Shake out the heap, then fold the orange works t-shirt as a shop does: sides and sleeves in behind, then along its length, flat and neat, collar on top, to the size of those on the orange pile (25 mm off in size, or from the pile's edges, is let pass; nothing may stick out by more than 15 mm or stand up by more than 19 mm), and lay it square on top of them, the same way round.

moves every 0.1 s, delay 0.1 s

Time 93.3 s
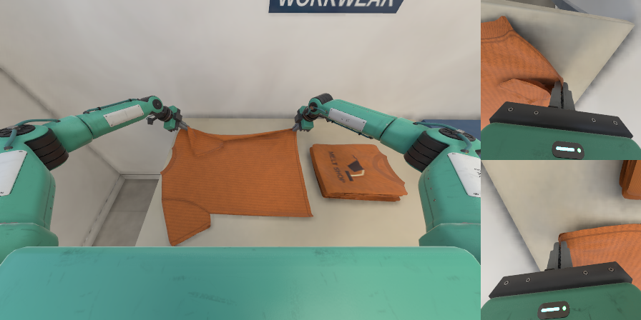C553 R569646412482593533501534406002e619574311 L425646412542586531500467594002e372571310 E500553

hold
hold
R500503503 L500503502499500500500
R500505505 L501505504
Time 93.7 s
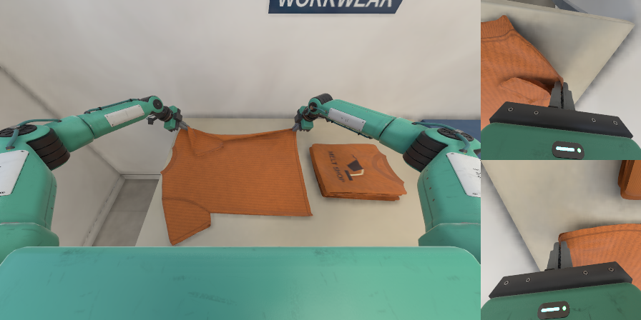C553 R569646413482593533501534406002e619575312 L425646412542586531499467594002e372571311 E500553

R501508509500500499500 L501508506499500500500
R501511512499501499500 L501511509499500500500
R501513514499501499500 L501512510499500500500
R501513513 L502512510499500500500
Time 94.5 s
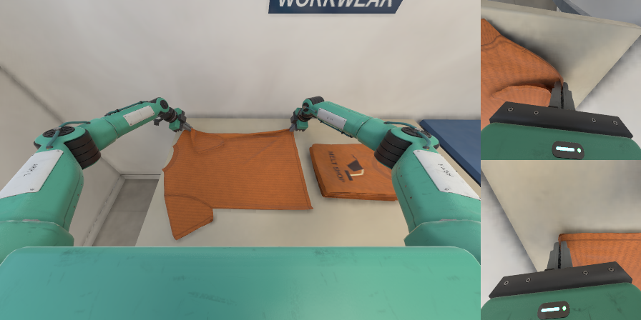C553 R569657424485594531501532405002e606580319 L426656420542587526500471596002e385579318 E500553

R501509510 L501509508
R500506506 L500506505500500501500
R500501502 L500502501
hold
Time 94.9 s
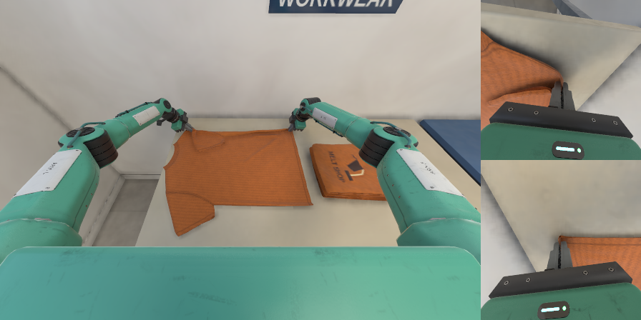C553 R570660428486594531500531405002e598582322 L426660424542587525500473596002e393582321 E500553

R500500499
hold
hold
L501499498500500500520
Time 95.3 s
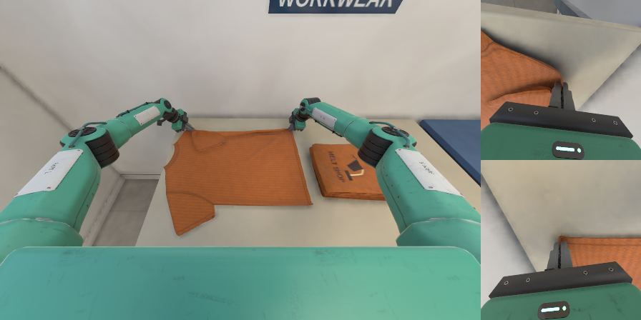C553 R570660428486594531500531405002e597583323 L426660424542587525500472596002e394582322 E500553

hold
hold
L500499499
hold
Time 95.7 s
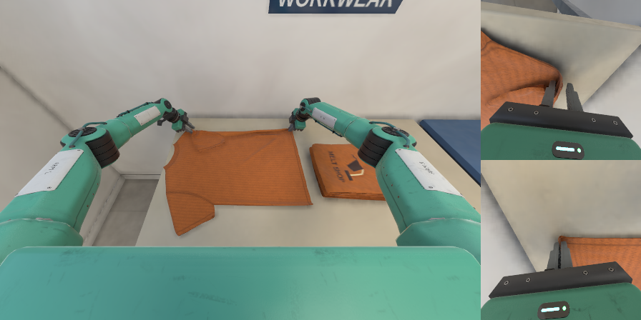C553 R570660428486594531500531405002e597583323 L426660424542587525500473596022e394582322 E500553

hold
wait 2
L500498498
hold
L500498498
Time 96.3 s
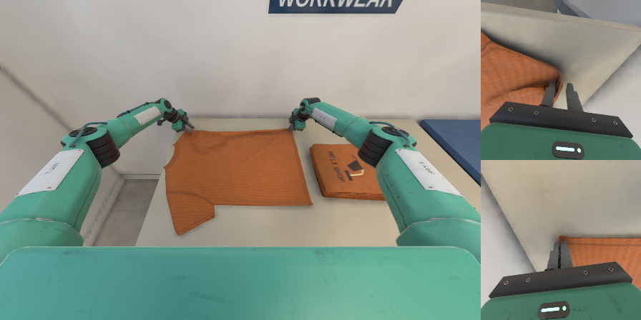C553 R570660428486594531500531405002e597583323 L426660424542587525500473596022e394582322 E500553

hold
L500498498
hold
L500498498
L495495497
L489491496
L484484494
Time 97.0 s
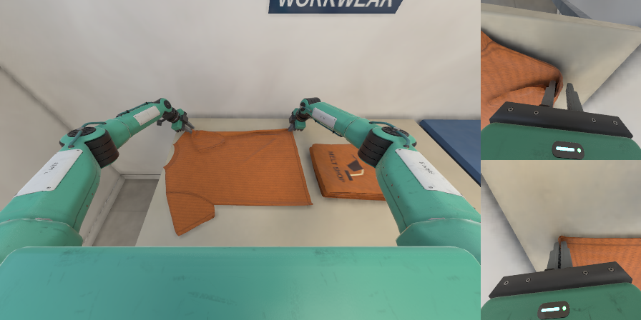C553 R570660428486594531500531405002e597583323 L426660424542587525500473596022e393582321 E500553

L484478492500500500503
L488475491498499501503e487483498
L494476490496499504504
L499477488493499507500
